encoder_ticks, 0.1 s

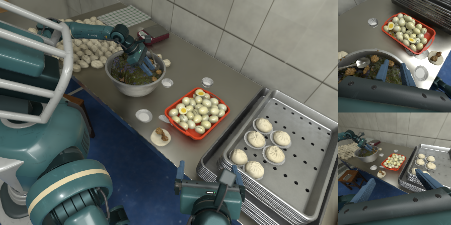R joints 5 68 56 121 -63 90 -17, 330 -348 1184, 65 61 -45, 74 -66 17, 110. L joints 88 63 -79 110 -93 59 -1, 529 209 991, 49 -41 -77, -73 -68 -10, 32. Torso joints 330. Base. Camera 74 -453 1651, 44 47 -76, 82 -57 12
2109,2822,2686,3430,1329,3076,1850,110,3049,2763,1149,3294,988,2723,2035,32,330,0,0,2048

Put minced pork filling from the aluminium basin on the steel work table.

2109,2822,2686,3430,1329,3076,1850,110,3046,2802,1152,3279,937,2730,2082,32,330,0,0,2048
